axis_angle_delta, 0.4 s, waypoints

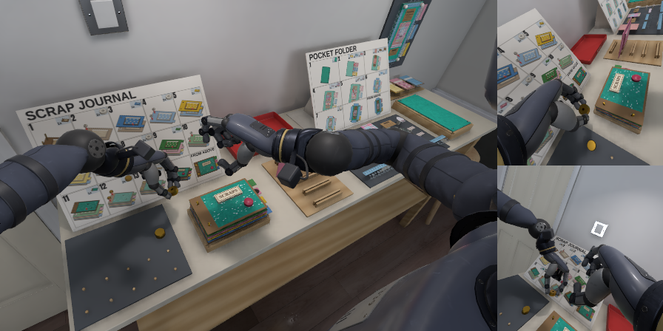R 471 58 254, 46 51 -72, 72 25 64, 23, tips 17 20 106, 17 73 107, 6 44 74, -10 40 66, -21 39 59. L 543 136 116, -26 -24 -94, -74 67 3, 17, tips 16 -31 124, 24 -65 126, 6 -61 125, -10 -42 59, -21 -41 54. Base. Camera 106 206 598, 61 -39 -69, -50 -86 6

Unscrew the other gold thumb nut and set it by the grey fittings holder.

right position: -1.2 1.4 1.6; rotation: 0.62 -0.69 0.38 13.3; gripper: 2.3; thumb: 0.0 0.1 0.1; middle: 0.0 0.0 0.0; ring: 0.0 0.0 0.0; little: 0.1 0.0 0.0
left position: -0.8 0.4 2.3; rotation: -0.69 0.71 0.16 17.9; gripper: 0.2; thumb: 0.1 -0.7 -0.2; index: -0.1 0.5 -0.1; middle: 0.0 0.1 0.0; ring: 0.0 0.0 -0.1; little: 0.0 -0.1 -0.1
base: 0.0 0.0 0.0
